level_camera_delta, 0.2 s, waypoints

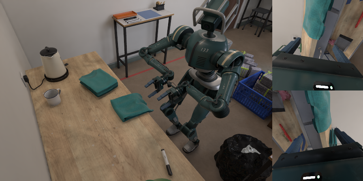R 87 888 969, -79 27 -55, -24 -96 -14, 110. L 164 875 833, -83 34 -44, 29 94 18, 110. Base. Camera 1767, 0 67 74, 100 0 0

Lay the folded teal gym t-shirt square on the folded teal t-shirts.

R500500500 L493512505496499506500 B500500500
